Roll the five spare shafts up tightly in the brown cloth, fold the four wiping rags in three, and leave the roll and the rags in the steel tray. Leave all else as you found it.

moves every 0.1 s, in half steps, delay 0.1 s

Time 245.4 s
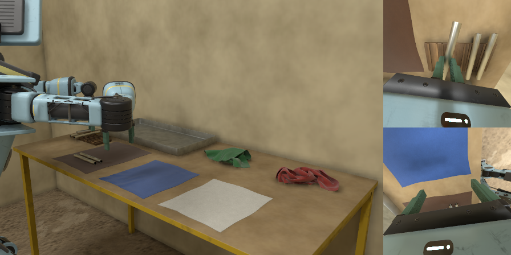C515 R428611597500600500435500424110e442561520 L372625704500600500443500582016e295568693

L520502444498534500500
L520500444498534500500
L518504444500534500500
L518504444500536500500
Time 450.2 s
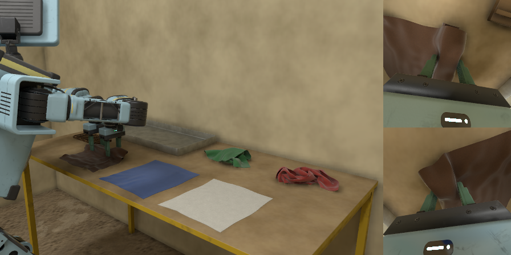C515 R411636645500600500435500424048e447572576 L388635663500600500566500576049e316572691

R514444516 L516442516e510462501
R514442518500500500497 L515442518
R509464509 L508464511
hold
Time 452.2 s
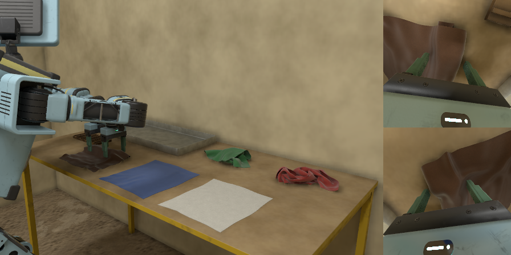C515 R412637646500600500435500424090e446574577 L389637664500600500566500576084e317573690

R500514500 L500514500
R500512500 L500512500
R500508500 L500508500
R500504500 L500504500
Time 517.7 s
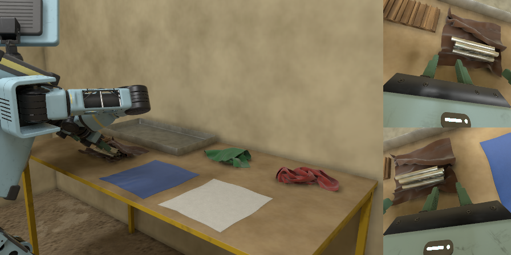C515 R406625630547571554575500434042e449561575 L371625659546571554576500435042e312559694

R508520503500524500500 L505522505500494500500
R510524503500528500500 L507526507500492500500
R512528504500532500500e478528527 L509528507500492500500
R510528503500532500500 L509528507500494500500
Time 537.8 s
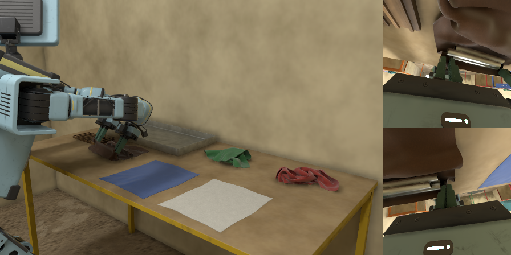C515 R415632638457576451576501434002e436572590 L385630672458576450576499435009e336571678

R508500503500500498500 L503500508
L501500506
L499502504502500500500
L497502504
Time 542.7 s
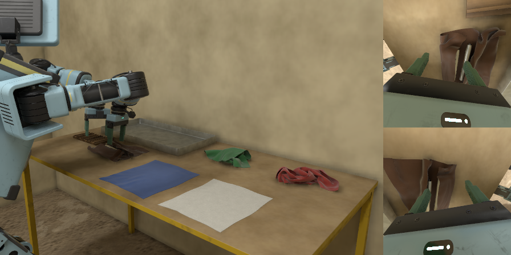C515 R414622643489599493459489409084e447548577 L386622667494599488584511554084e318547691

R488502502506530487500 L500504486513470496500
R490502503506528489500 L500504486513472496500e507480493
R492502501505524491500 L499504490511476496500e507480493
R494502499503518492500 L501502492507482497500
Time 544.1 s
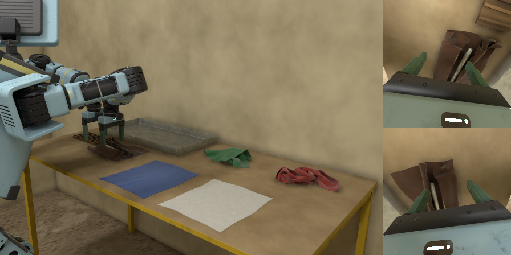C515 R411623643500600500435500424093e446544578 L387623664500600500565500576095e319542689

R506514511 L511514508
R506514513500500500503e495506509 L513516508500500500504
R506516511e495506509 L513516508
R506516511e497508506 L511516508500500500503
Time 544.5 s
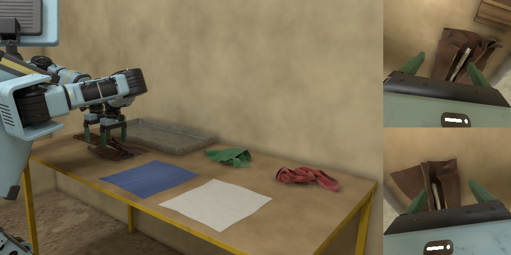C515 R412626646500600500435500424100e445546580 L389626666500600500565500576103e321544689

R507518509e497510506 L509518507
R505520509 L509520507
R503524505 L508524503
R502526502500500500503 L504528501
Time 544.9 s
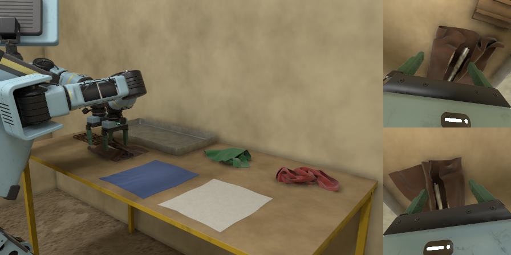C515 R413630648500600500435500424100e444548582 L391630667500600500565500576106e323547688

R500524500 L502524500
R500520500 L500520502
R500518500 L498518502
R500516500 L500516500
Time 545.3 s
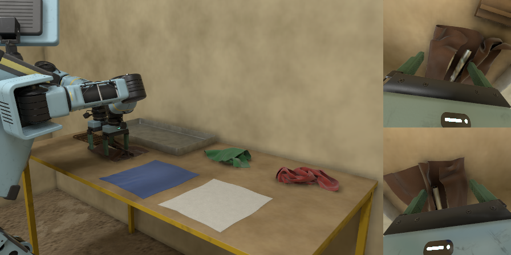C515 R414635648500600500435500424103e444552582 L392635668500600500565500576106e324550688

R500516500 L500516500
R500514500 L500514500
R500510500 L500510500
R500506500 L500506500
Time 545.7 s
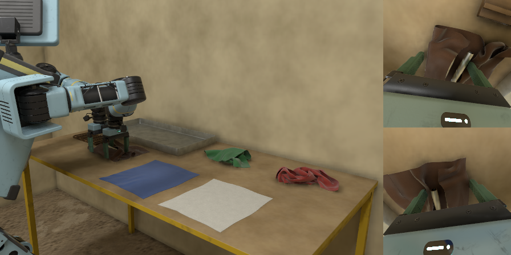C515 R414639648500600500435500424103e444554583 L392638668500600500565500576106e324552688

R500504500 L500504500
R500502500500500500497
R500500500500500500509
hold
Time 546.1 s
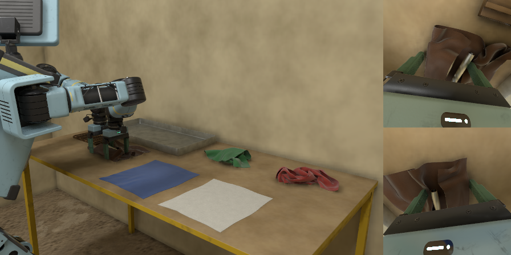C515 R414640648500600500435500424100e444554583 L392639668500600500565500576106e324553688

R500500500
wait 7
R498500498500500500495 L498500498500500500494
L497500495
R498500498500500500494 L497500495500500500489
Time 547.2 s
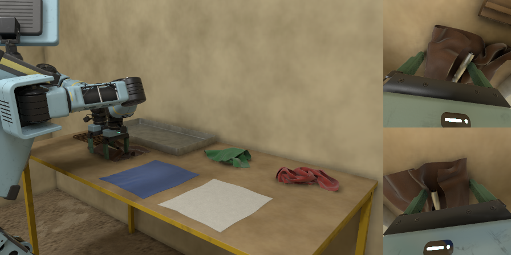C515 R413640648500600500435500424100e444554583 L392639667500600500565500576106e324553688

R498500498500500500494
R498500498500500500494 L498500498500500500496
R498500498 L496500497
R498500498500500500497 L496500497500500500495
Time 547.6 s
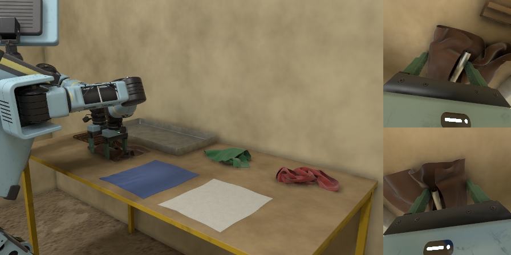C515 R413640647500600500435500424088e444554583 L391639667500600500565500576092e324553688

R498500498 L497500495e502492498
R498500498500500500496 L497500495500500500496
R498500498 L497500495
R498500498500500500497 L498500498500500500496
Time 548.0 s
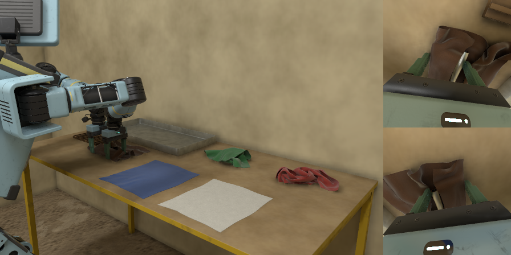C515 R413640647500600500435500424081e444554583 L390639666500600500565500576083e324552688

R496500497 L498500498
R496500497500500500497 L496500497500500502497
L496500497
R498500498500500500497 L498500498500500500497
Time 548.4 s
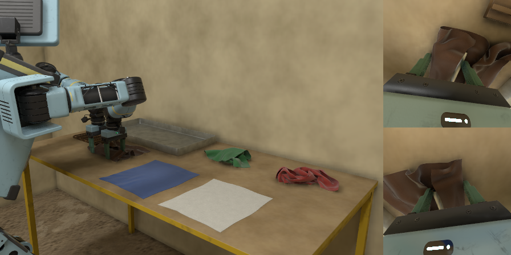C515 R412640646500600500435500424075e444554582 L390639665500600500565500576076e324552688

Re500494500 L499500496
R498500498500500500497 L499500496500500500497
R498500498 L496500497
R498498498 L496500497500500500496
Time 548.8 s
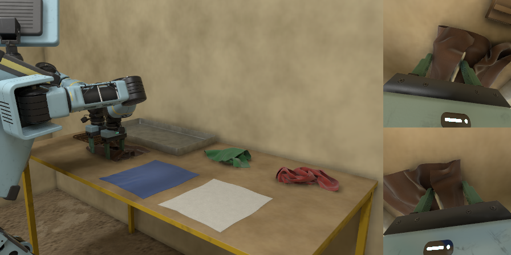C515 R412640646500600500435500424069e444554583 L389639665500600500565500576070e324552688

R496500497 L498500498
R496500497500500500495 L498500498500500500497
L498500498
R497500495500500500494 L498500498500500500494
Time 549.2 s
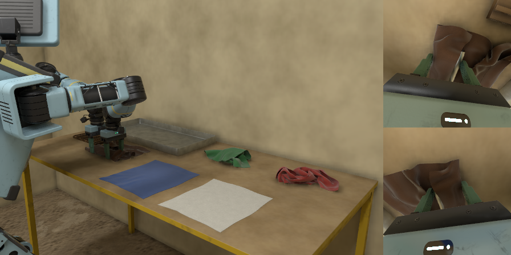C515 R411640646500600500435500424066e444553582 L389639664500600500565500576066e324551688

L499500496
R496500497500500500493 L498500498500500500493
R498500498 L498500498
R496500497500500500490 L496500497500500500490
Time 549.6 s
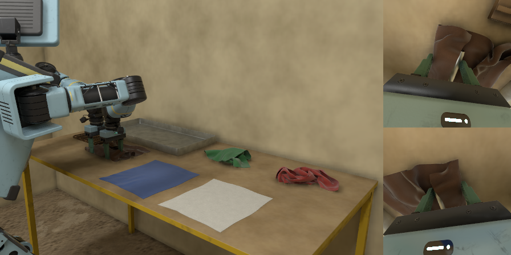C515 R411640645501600500434500424065e444553582 L388639664500600500566500575065e323551688

L497500495
R498500498500500500487 L497500495500498500487
R498500498
R498500498
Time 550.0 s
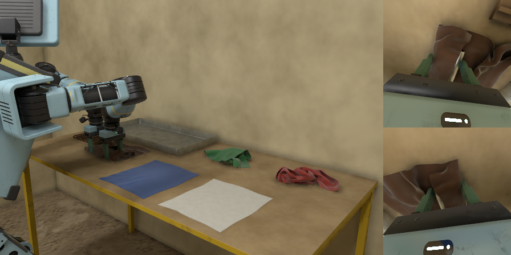C515 R411640645501600500435500424064e444553582 L388639663500600500565500576064e323551688

hold
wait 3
L498500498
hold
hold
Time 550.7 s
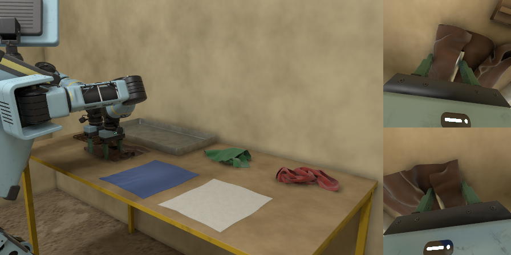C515 R410640644501600500435500424064e444553582 L388639663500600500565500576064e323551688

hold
hold
hold
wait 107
R498500500502500500508 L500500500500500498508
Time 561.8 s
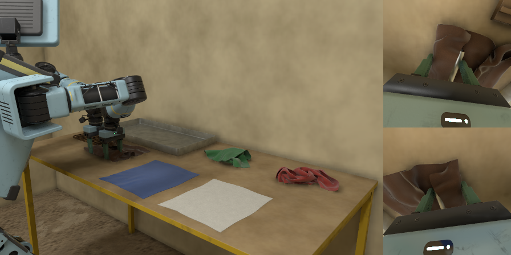C515 R410640644501600500435500424064e444553582 L388639663500600500565500576064e323551688

R498500498504500499500 L500500500503500496500
R498498498505500497500 L498498498505500495500
R498498498505500495500 L498498498507500495500
R498498500507500495500 L498498498507500495500
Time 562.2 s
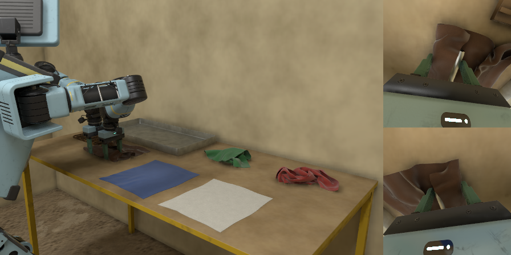C515 R410639644502600502435503424065e445553581 L387639663502600502565497576065e323551689

R498498498507500495500 L498498498507500495500
R498496500507500495500 L498498498507500495500
R498496500507500495500 L498496498505500495500
R498496500507500495500 L498496498505500495500
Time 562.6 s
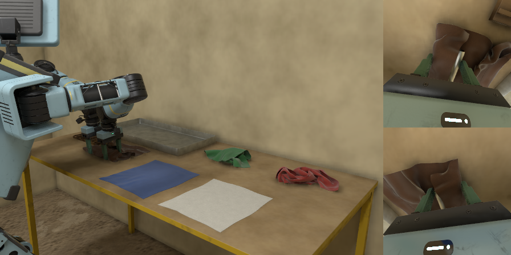C515 R410639644506600507435510425065e445551581 L387639662506600507565490575065e323549689

R498496500507500495500e498484500 L500496498507500495500
R498496498507500495500 L499496496507500495500
R498496498505500495500 L498498498505500495500
R498502498505500497500 L498502498503500496500
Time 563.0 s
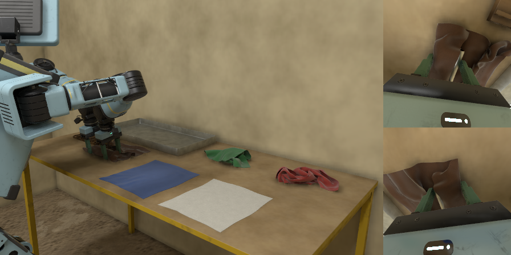C515 R410638643511599512435516425064e445549581 L387638662510599512564484575064e322547688

R498502500 L498502498503500496500
R498502500502500498500 L498502498505500497500
R496500497503500496500
R496500497505500497500 L498502498502502498500
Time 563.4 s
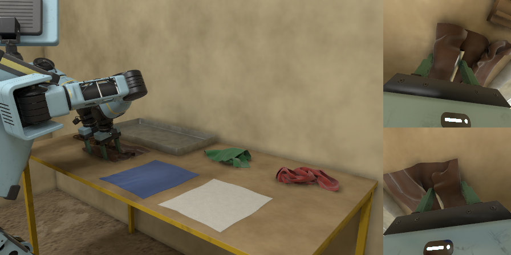C515 R410638643513598514436519426064e445548581 L387638662513598515564480574064e322547688

L498502498502500498508e505494497
R498500500502500498500 L498502498502500498500
R498500500502500498500 L498502498502500498500
L498502498
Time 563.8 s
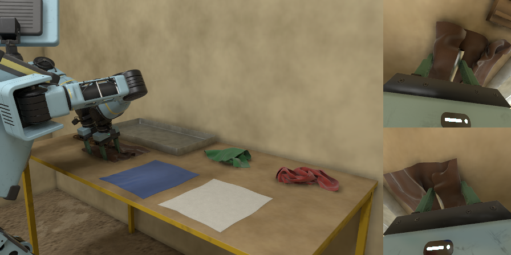C515 R409638643515597517436522426064e445548581 L387638662515597517564478574063e323545688

hold
R500502498500500500508
hold
hold
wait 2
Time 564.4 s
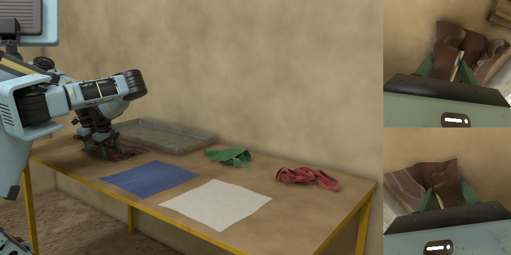C515 R409638643515597517436523426064e445548581 L386638661515597517564477574064e323545688

hold
hold
hold
hold
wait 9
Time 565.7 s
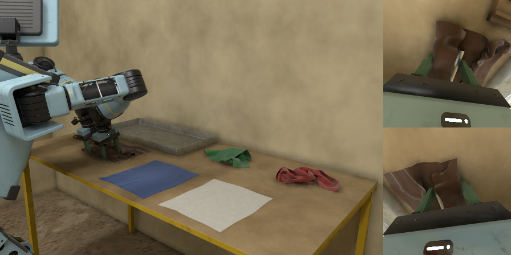C515 R409638643515597517436523426064e445548581 L386638661515597517564477574064e323545688

hold
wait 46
R500500500500500500509 L500502500500500500509
hold
R500500500502500498500 L500500500502500498500
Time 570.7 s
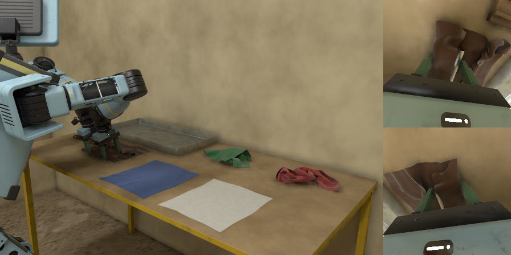C515 R409638643515597517436523426064e445548581 L386638661515597517564477574064e323545688

hold
R500500500502500498500 L500500500502500498500
R500500500502500498500 L500500500502500498500
R500500500502500498500 L500500500502500498500
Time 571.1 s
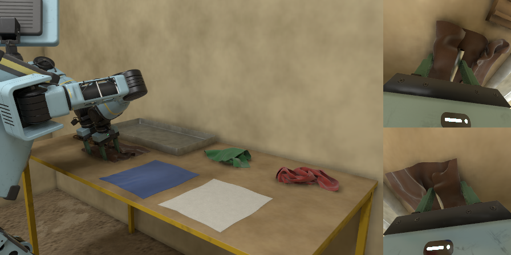C515 R409638643517597519437525427063e445548581 L386638661516597519563475573063e323545688

R500498500502500498500 L500500500502500498500
R500500500502500498500 L500500500502500498500
R500500500 L500500500502500498497
L500500500500500498496
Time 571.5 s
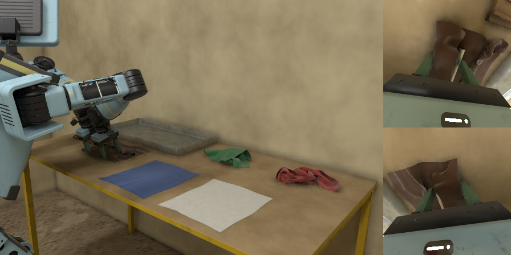C515 R409638643518596521437527427063e445548580 L386638661518596521563473573063e323545688

hold
L502500502500500500497
hold
L500498500500500500497
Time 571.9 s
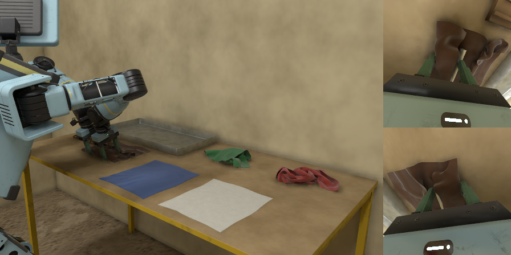C515 R409638643518596521437527428063e445548580 L386638661518596521563473573056e323545688

hold
L500500500500500500497
hold
L502500502500500500497
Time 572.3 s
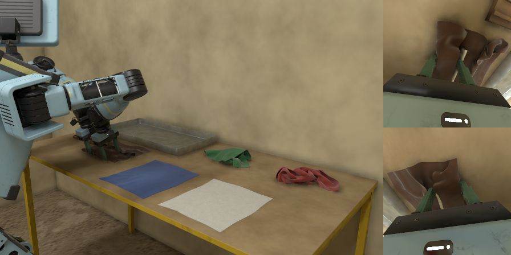C515 R409638643518596521437527428064e445548580 L386637661518596521563473573050e323545688

hold
hold
hold
hold
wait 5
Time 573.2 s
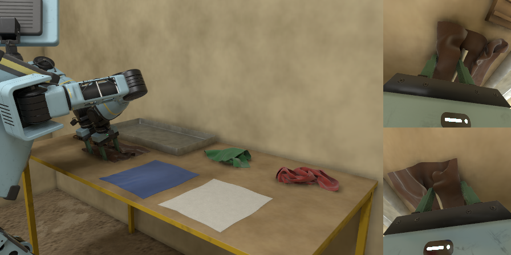C515 R409638643518596521437527428064e445548580 L386637661518596520563473573048e323545688

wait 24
L500500500
hold
hold
hold
hold
hold
hold
hold
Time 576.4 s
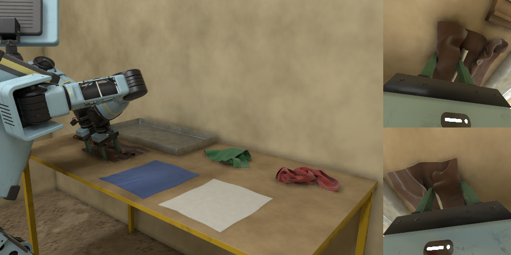C515 R409638643518596521437527427064e445548580 L386638661518596520563473573048e323545688

hold
hold
hold
hold
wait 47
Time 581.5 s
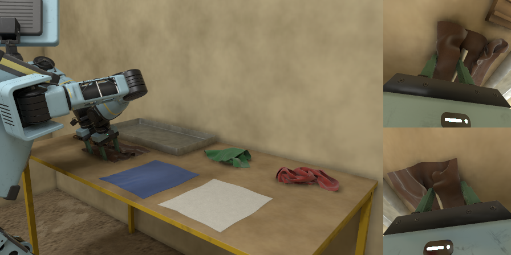C515 R409638643518596521437527428064e445548580 L386638661518596520563473573048e323545688

hold
hold
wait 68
L502500500
R500502500498498502500 L502500500498500502504
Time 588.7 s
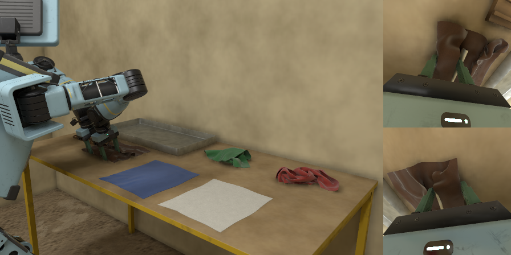C515 R409638643518596521437527428064e445548580 L386638661518596520563473573048e323545688

R500502500493498505500 L502502502495500503500
R500504500493500507500 L502502502493500505500
R500504502493500507500 L502502502493500507500
R500502502493500505500 L504502503493500507505
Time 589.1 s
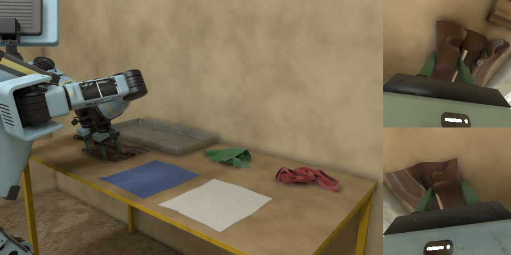C515 R409638643515597518436523427064e445548580 L387638662515597518564477573052e322546688

R500502502493500505500 L504502503493500505500
R500502502493498507500 L502502502491500505503
R500502500493498507500 L502504502491500507500
R502502500493500505500 L502506502493500507504
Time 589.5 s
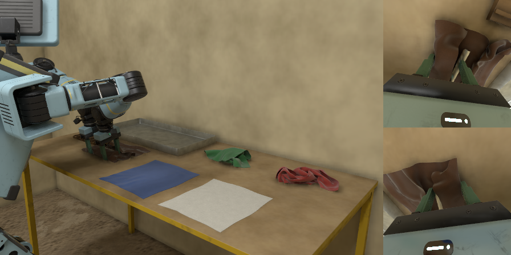C515 R409638643511599512436516425063e445549581 L387638662511599512565483575060e322547688

R502504500493500505500 L501508504493500507500
R502502502493500507500 L501510504493500507503
R500502502493500507500 L499512504493500509500
R500502502493500505500 L499514504493500509505
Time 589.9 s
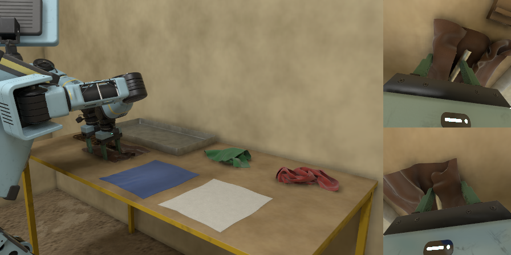C515 R409639643506600507435509425064e445551581 L388637663508599507565489575067e322548689

R500502502493498505500 L497516504491500509500e511510496
R502502502493498505500 L497518504490500511500e507510497
R502502500493500505500 L497520504493500509500
R502502500495500503509 L497520504495498509500
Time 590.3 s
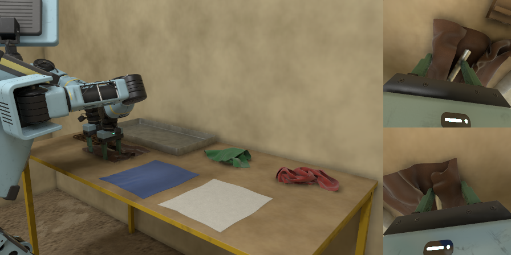C515 R409639643502600502435503424064e445552581 L389637663504600503566495575072e323548688

hold
R500500502500498500509
R500498502
R500498502500500500509
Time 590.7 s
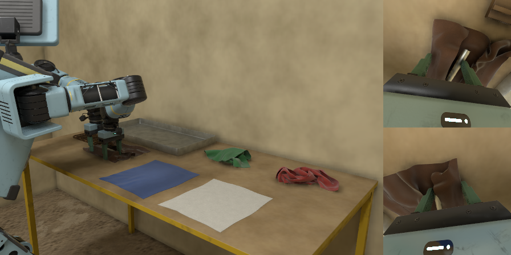C515 R409640643500600500434500425066e445553582 L389637664502600502565497576072e323549688

hold
L494520499495500505500
hold
R500500502502498500509
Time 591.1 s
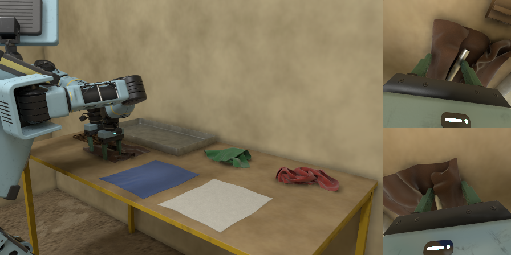C515 R409640643500600500434500425066e445553582 L389637664502600501565498576072e323549688

hold
hold
L492518499
hold
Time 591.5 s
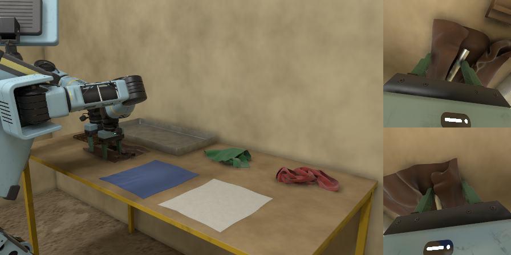C515 R409640643500600500434500424067e445553581 L389637664502600501565498576072e323549688

hold
hold
hold
hold
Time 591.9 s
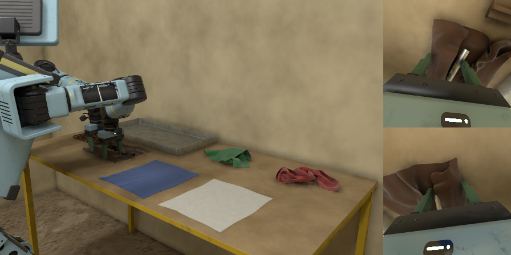C515 R409640643500600500435500424067e445553581 L389637664502600501565498576072e323549688

hold
hold
R500498502500500500490
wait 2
R502502500
hold
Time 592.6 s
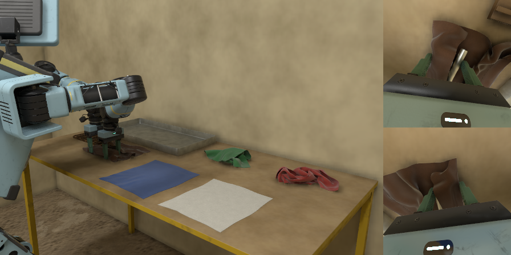C515 R409639643500600500434500424057e445553582 L388639664501600500565499576072e323550688

R502502500500500500494
hold
hold
R500500500
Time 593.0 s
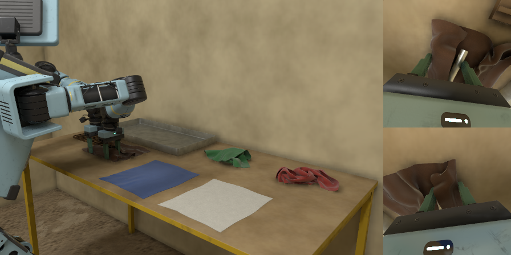C515 R410640643500600500435500424051e445553581 L388639664500600500565500576072e324550688

hold
hold
hold
hold
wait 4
